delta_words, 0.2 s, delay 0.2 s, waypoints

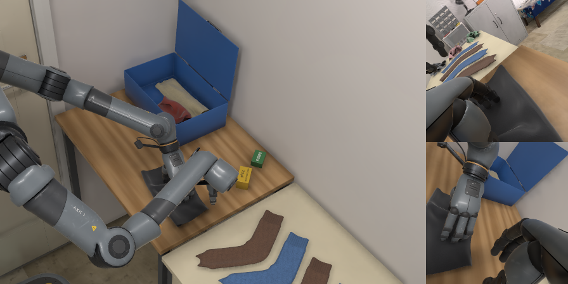R 93 1316 1111, 1 100 -1, 5 1 100, 34, tips 17 21 124, 26 72 125, 6 72 124, -15 72 121. L -29 1425 1211, 0 100 -3, -54 2 84, 86, tips 16 5 123, 28 -97 125, 6 -97 124, -17 -93 121. Base. Camera 2242, 5 70 71, 100 -7 0

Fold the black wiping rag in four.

R right 1 down 1 tipaway 0 open 1t500500500i500501500m500500500r500499500 L right 3 down 3 near 6 tipaway 0 close 16t500489501i500505500m500508500r501509500 B499500500
